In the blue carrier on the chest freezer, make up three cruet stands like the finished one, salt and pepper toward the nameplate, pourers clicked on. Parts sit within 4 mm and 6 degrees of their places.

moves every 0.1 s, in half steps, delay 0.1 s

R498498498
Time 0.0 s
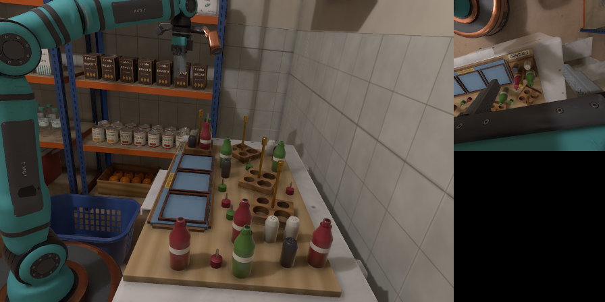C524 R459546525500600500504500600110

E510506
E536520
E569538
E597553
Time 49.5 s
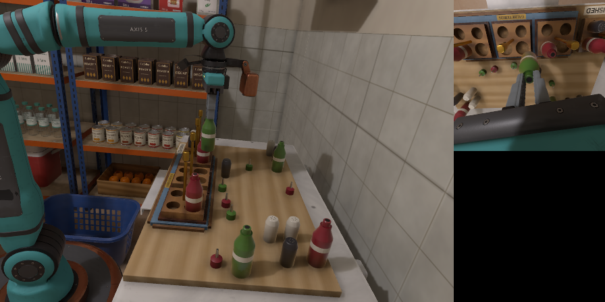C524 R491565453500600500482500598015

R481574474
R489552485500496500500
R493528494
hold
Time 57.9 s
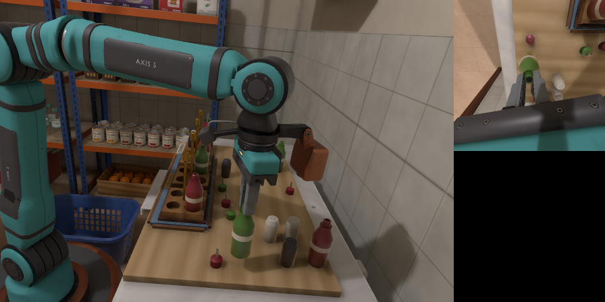C524 R515579363500600500478500598015

R442372612
R440374614
R437378615
R437394617
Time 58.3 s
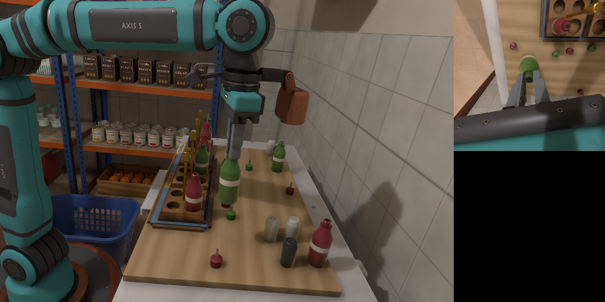C524 R506556381500600500478500598015

R437418617
R439454617
R440488613
R447526597
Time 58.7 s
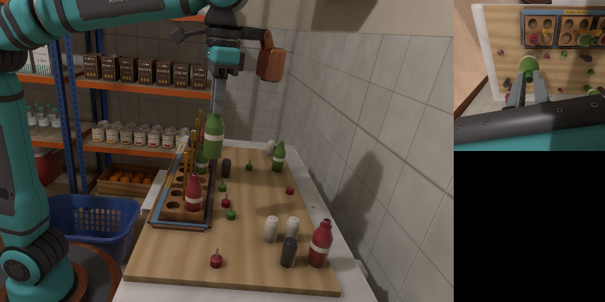C524 R496542400500600500478501598015

R458558577
R475584548
R486598526
R494604509
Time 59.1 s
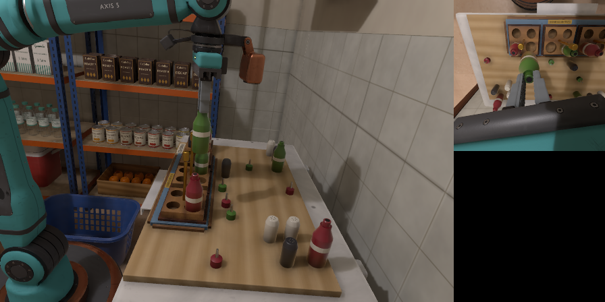C524 R489549413500600500478500598015

R497606503
R498602502
R498596502
R498576500
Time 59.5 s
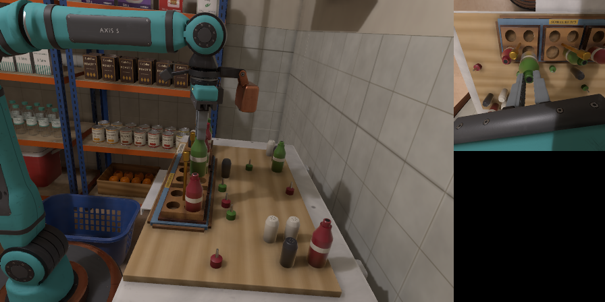C524 R488567415500600500478500598015

R498554500
R498528500
hold
hold
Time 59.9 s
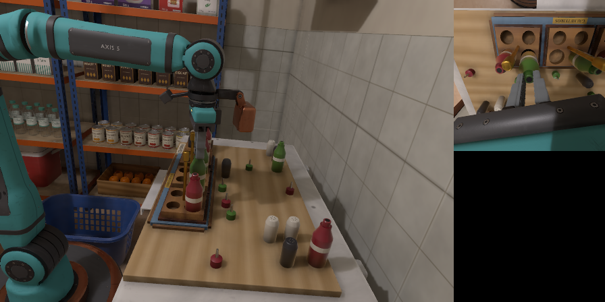C524 R488578415500600500478500598015

hold
R498498500
hold
hold
R498498498
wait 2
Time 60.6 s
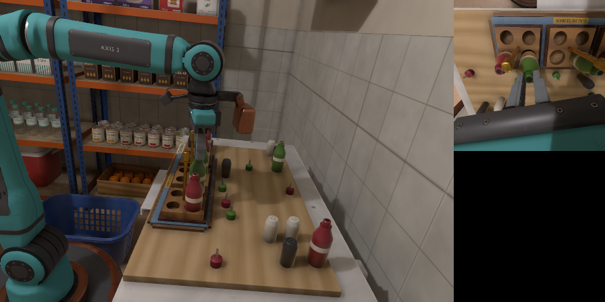C524 R488578415500600500478500598015

R498498500
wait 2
R496500501
R496504501
R496508501
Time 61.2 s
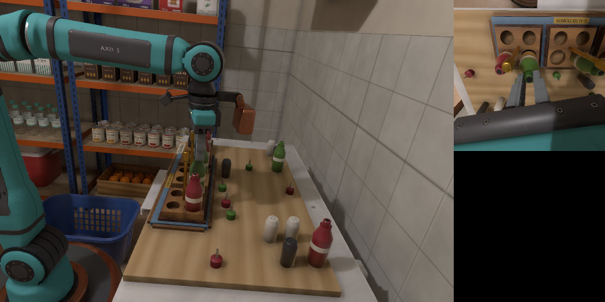C524 R488579414500600500478500598015

R498510502
R498512500
R498512500
R498512500
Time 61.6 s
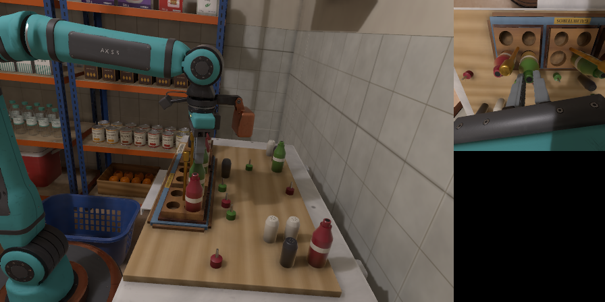C524 R488581415500600500478500598015

R498510502
R498510502
R498510500
R498512500
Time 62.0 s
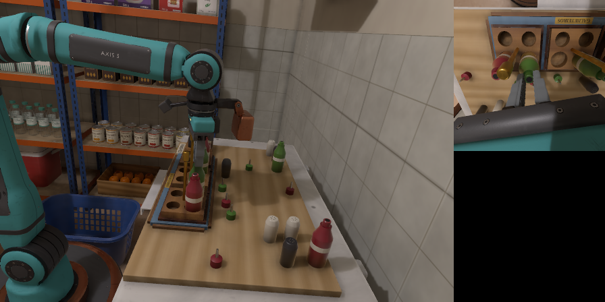C524 R488583415500600500478500598015

R498512500
R498510500
hold
hold
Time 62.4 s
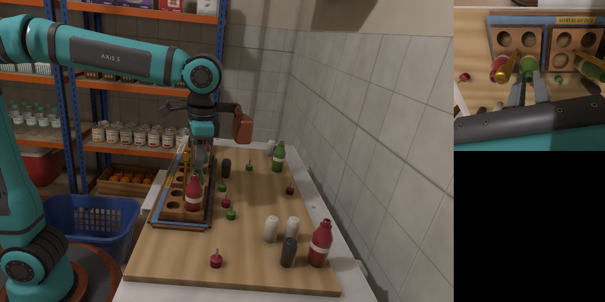C524 R488585414500600500478500598015

R498502500500500500515
hold
hold
R498498502
R498494502
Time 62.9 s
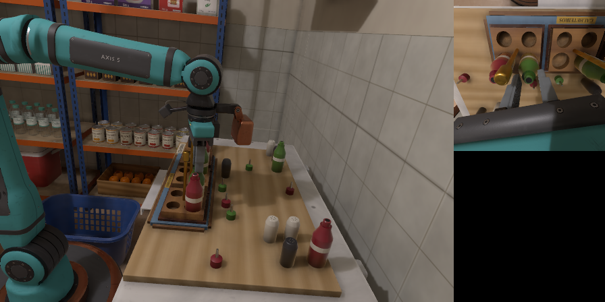C524 R488586414500600500478500598030

R503482507500498500500
R513466513500494500500
R537448537500484500500
R563438562500474500500
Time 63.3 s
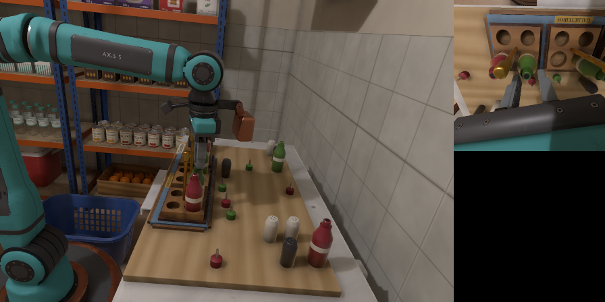C524 R489583416500600500476500597030

R589448589500464500500
R606466605500456500500
R614484615500452500500
R617494618500450500510
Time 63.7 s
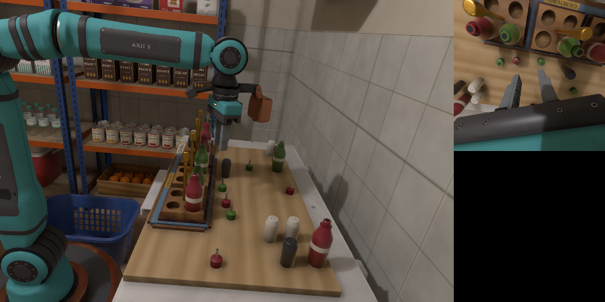C524 R504575430500600500457500590030

R618498620501450498500
R617498619501450498500
R619498619503450500500
R619500616503450500500
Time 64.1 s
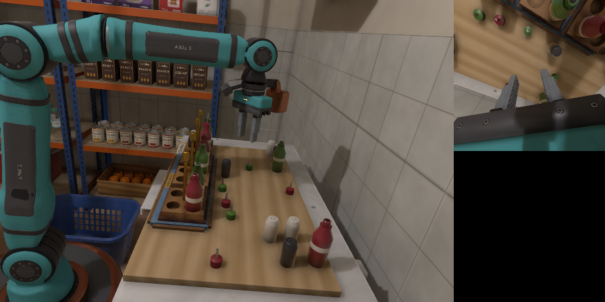C524 R523574449500600499434501575040

R620502617501450499500
R618506614501452499500
R610520610500454500500
R597538596500460500500
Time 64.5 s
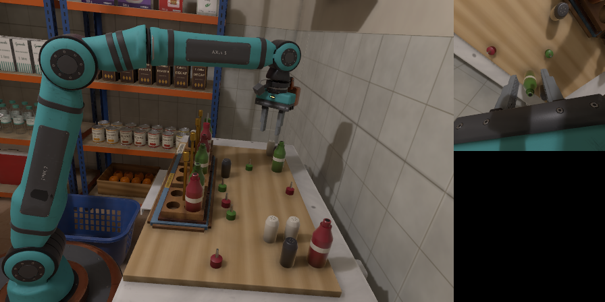C524 R543575468500600500416500554040

R570546570500470500500
R543542543502482499500
R519526518
R506512504502496499500
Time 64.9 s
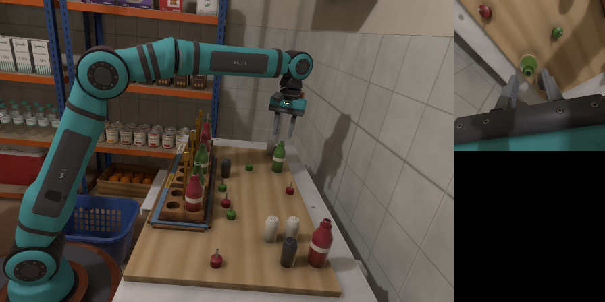C524 R554582479500600499408500539040

hold
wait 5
R498496496
hold
hold
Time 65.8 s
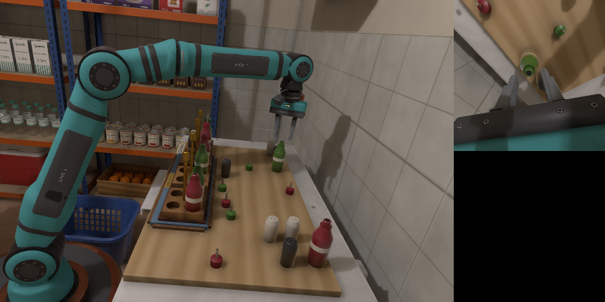C524 R555583480500600500408500538040

R497496499
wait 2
R497504497
R497514497
R497522497
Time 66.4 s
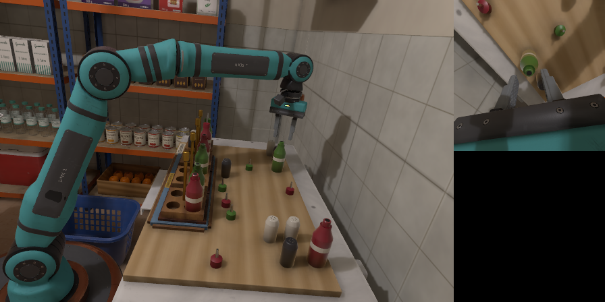C524 R555584480500600500408500538040

R497526499
R497522499
R497516499
hold
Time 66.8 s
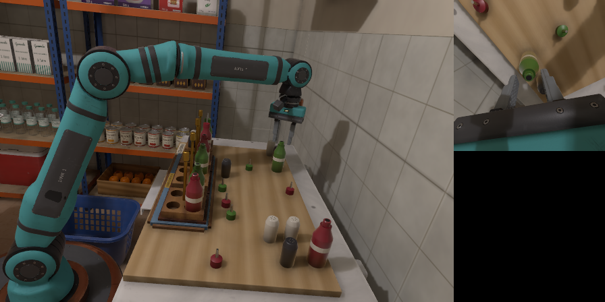C524 R555588480500600500408500538040

R499502498
hold
R499498498500500500469
hold
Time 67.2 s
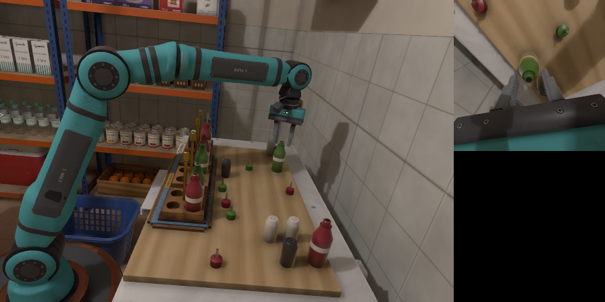C524 R555589480500600500408500538038

hold
hold
hold
R497496497500500500493
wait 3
R493482499
R482464499
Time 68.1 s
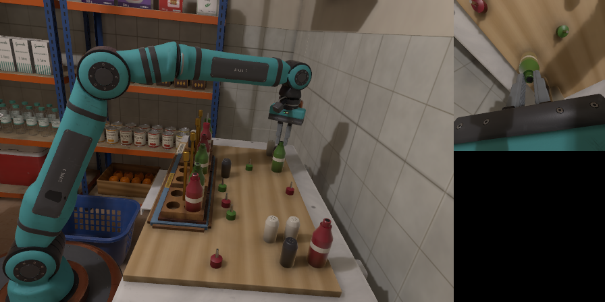C524 R555589479500600500408500538015

R449434502
R412414502
R376416503501500497500
R350432503
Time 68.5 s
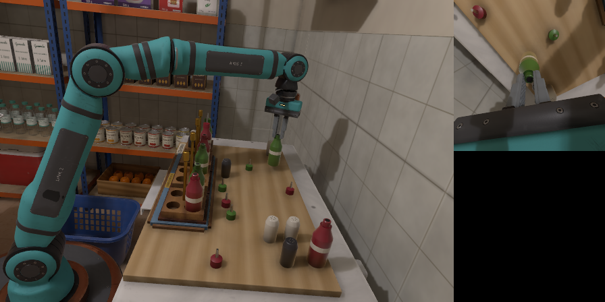C524 R549582480500600500408500538015

R337460504
R333480504
R331492505
R333498504
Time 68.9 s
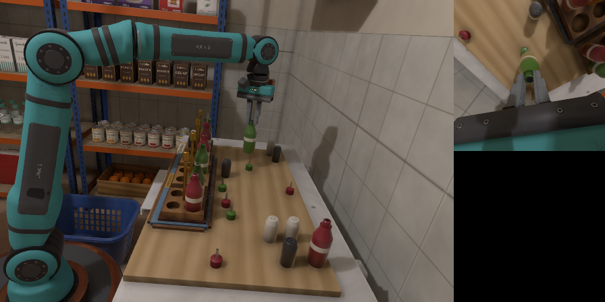C524 R524573481501600500408501538015

R340504505
R356512503
R393522503
R429526501
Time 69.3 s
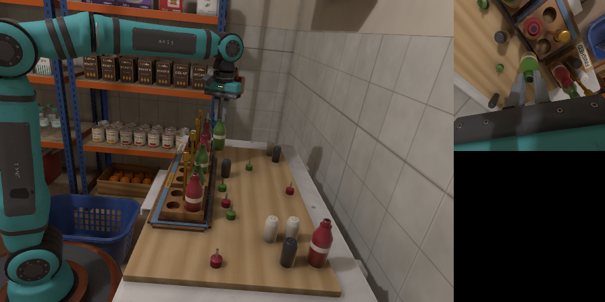C524 R498574482501600500408501538015

R463522500
hold
hold
hold
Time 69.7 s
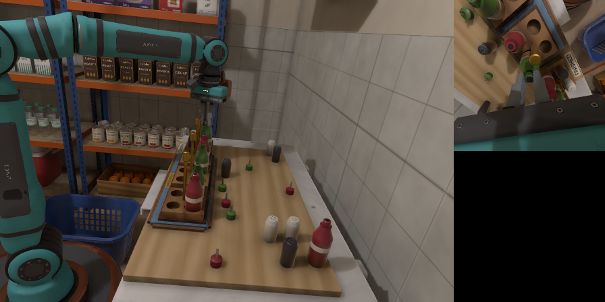C524 R489578482500600500408500538015

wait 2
R497500499
R496504500
R496508500
R497510499
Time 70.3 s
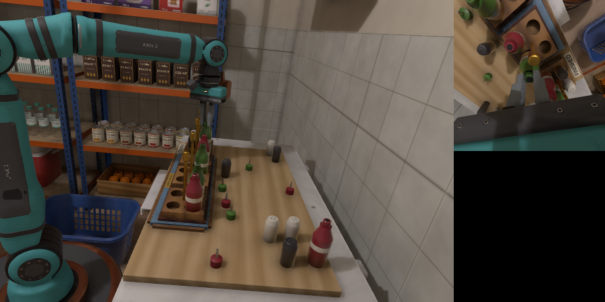C524 R489579482500600500408500538015

R497512499
R497512499
R497510499
R497510499
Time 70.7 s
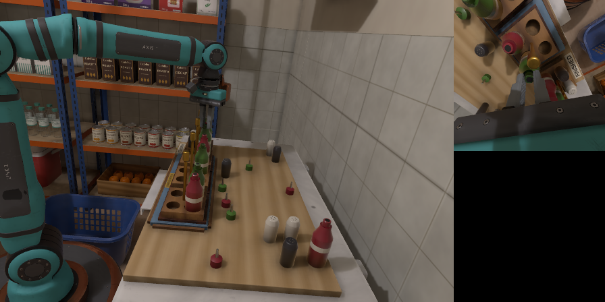C524 R489581482500600500408500538015

R499510498
R499510498
R499510498
R497510497
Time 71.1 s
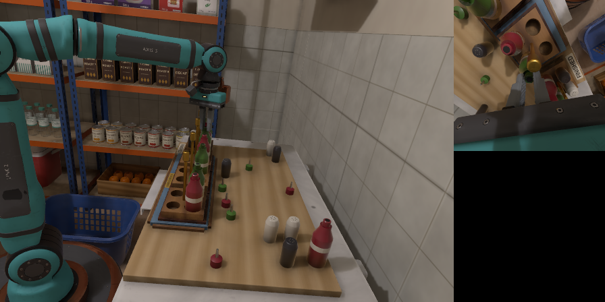C524 R489583482500600500408500538015

hold
R497502499
hold
hold
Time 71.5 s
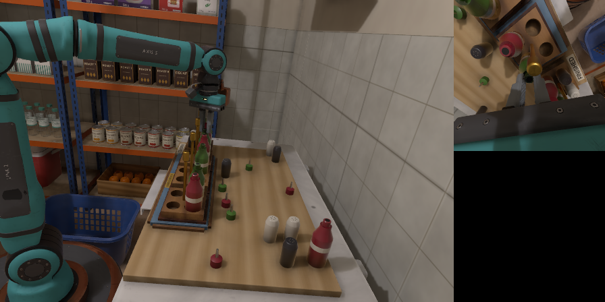C524 R489585482500600500408500538015

R497500499500500500515
hold
hold
hold
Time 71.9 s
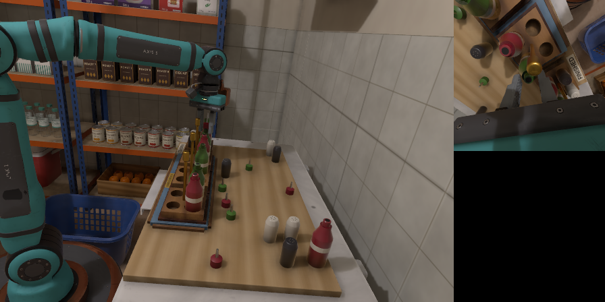C524 R489585482500600500408500538030

R499490498
R499478498
R500454496
R503426490
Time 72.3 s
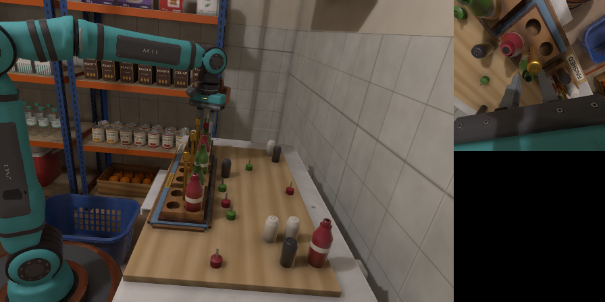C524 R489584482500600500408500538030

R513402473
R530390447500498500500
R548400417500496500500
R564424392
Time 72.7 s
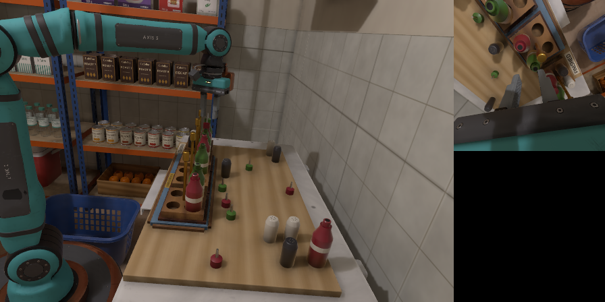C524 R492569477500600500407500538030

R573452376500494500500
R579476368500494500500
R580490364500494500500
R581496363498494501500
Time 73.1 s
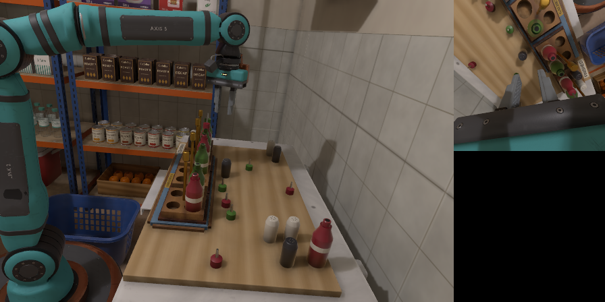C524 R504561458500600501406500535030

R582498364497494499510
R581500363497494499500
R580500364497494499500
R581500363498494501500
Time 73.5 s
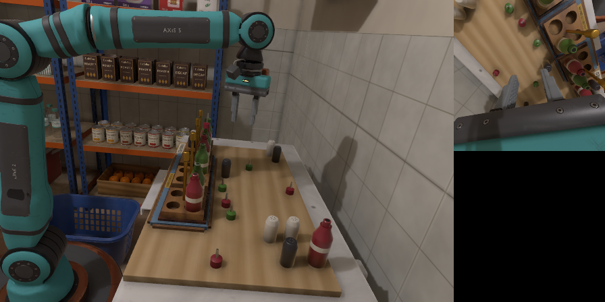C524 R517561437500600501405500532040

R582500364498494501500
R582500363500494500500
R582500364499494498500
R581500365498494499500
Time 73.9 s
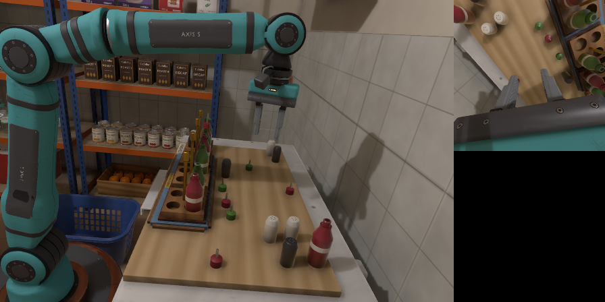C524 R531560415500600501404499528040

R580508366498494499500
R581522367498494501500
R580544366498494501500
R578568370
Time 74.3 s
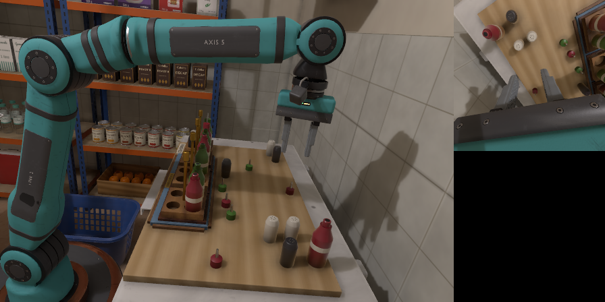C524 R544563393500600501403500525040

R571584381500496498500
R560592399500496498500
R544582428
R525564457
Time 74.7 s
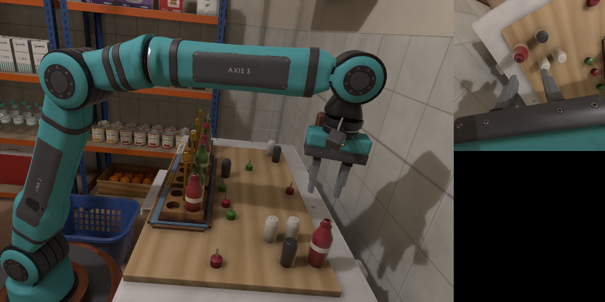C524 R556576374500600501403500523040

R510540481
R501518494
hold
hold
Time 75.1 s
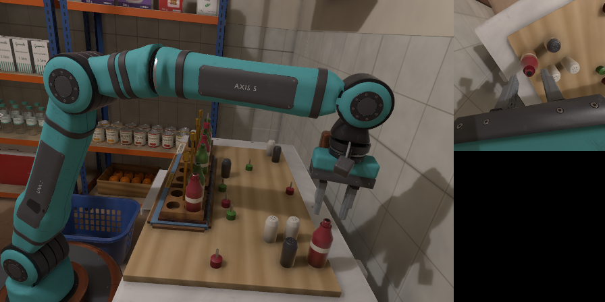C524 R558583370500600500402500522040

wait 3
R499498504
R499498506
hold
hold
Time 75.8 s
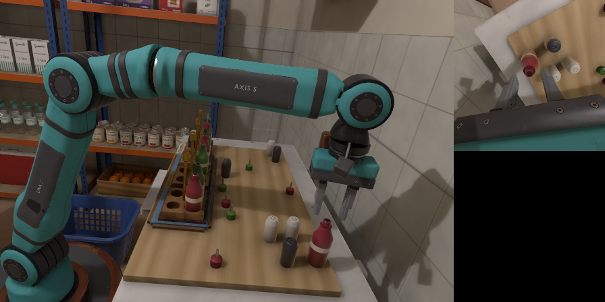C524 R558583370500600500403500522040

hold
R498504500
R498512500
R498522500
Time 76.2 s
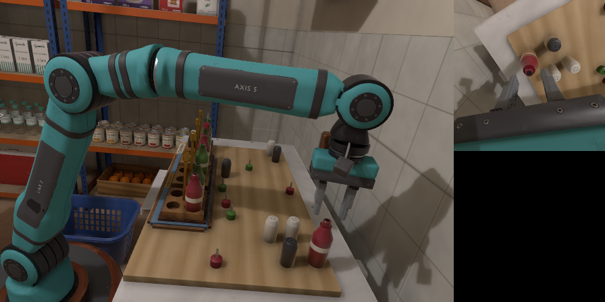C524 R558584370500600500402500522040

R497526503
R498522502
R498516502
hold
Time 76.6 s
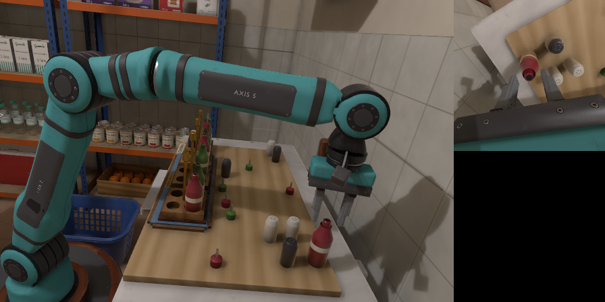C524 R558588370500600500403500522040

R498504500
hold
R498498500500498500469
hold
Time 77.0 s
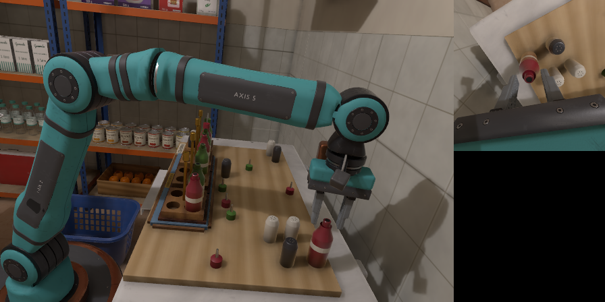C524 R558589370500600500402500522040

hold
hold
hold
R497496503500500500493
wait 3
R498484500
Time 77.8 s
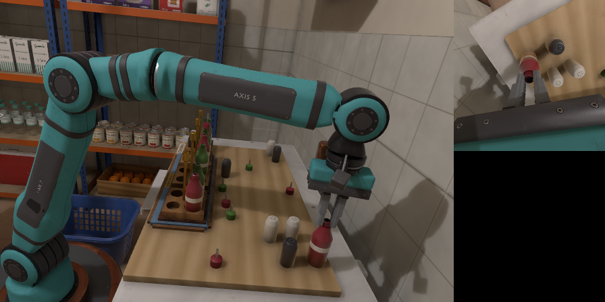C524 R558589370500600500402500521015

R498468502
R495440505
R486414513
R466396532498494498500
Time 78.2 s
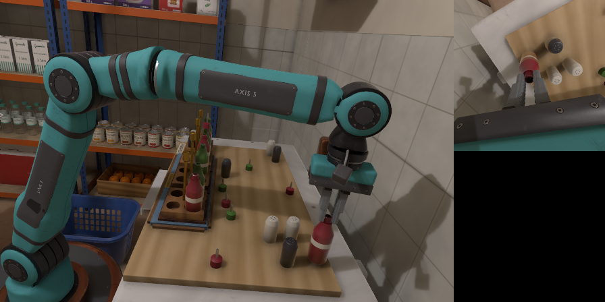C524 R558587370500600501402500521015

R440392554498490498500
R414412577500486500500
R398438593500482500500
R390466602500480500500
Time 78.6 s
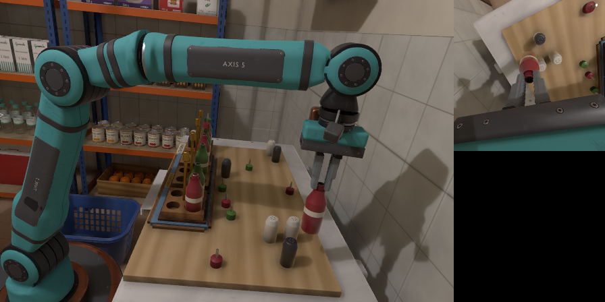C524 R551570377500600500401500517015

R386482604500480500500
R385492606500480500500
R385496604502480502500
R386496605502480502500
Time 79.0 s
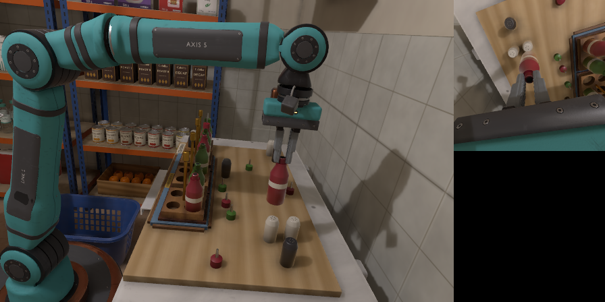C524 R533566394501600499400501506015

R385496603502480500500
R384496604500480500500
R383498603500480500500
R384508604500480500500
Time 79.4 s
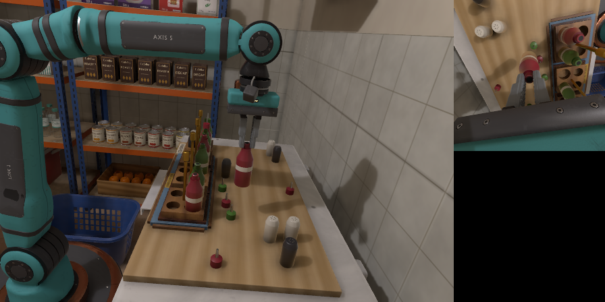C524 R514566411500600500400500494015

R387522601502480500500
R399544593502482500500
R414560579502484502500
R440560555
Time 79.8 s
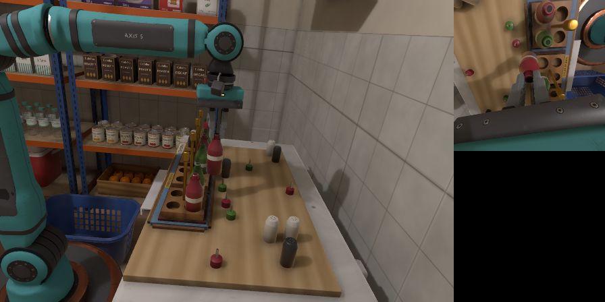C524 R498568426501600499401501485015

R463546532
R483526513500498500500
hold
hold
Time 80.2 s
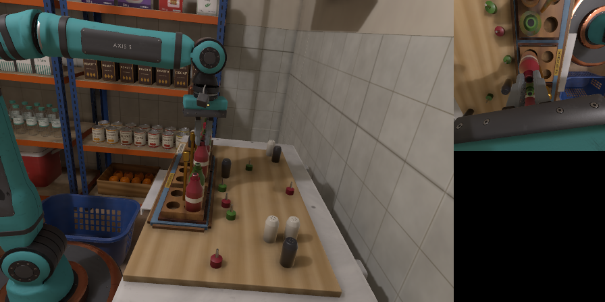C524 R489578435500600500402500479015

hold
hold
hold
hold
R498498498
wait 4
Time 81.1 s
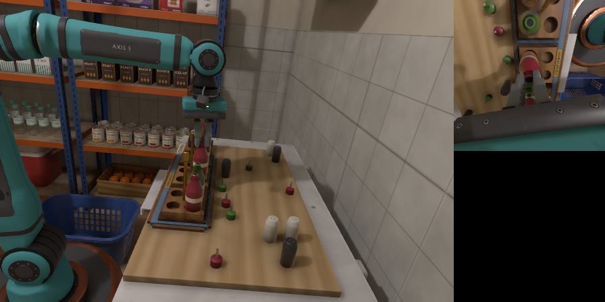C524 R488578434500600499402500479015

R498502500
R496506499
R496510499
R496510499
R498512500
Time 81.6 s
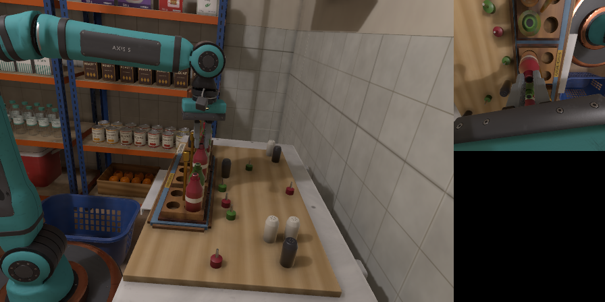C524 R488579434500600499402500479015

R498512500
R498512500
R498510500
R498510500
